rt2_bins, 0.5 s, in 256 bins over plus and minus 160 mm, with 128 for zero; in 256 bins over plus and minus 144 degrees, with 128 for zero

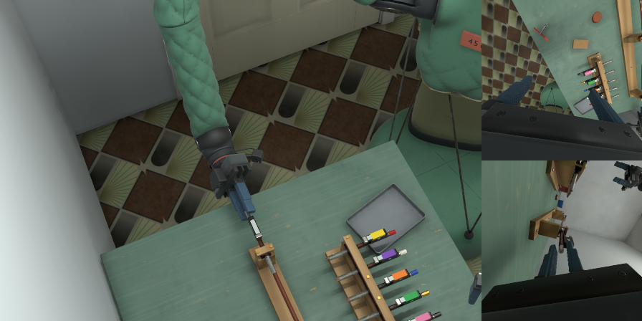R 622 -457 79, 79 61 0, -29 38 88, 19. L 789 78 316, 0 0 -100, 0 -100 0, 110. Camera 1332 -171 1693, -45 -18 -87, -27 96 -6

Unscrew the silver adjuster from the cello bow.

0 129 129 127 175 156 142 210 128 129 128 128 128 128 0
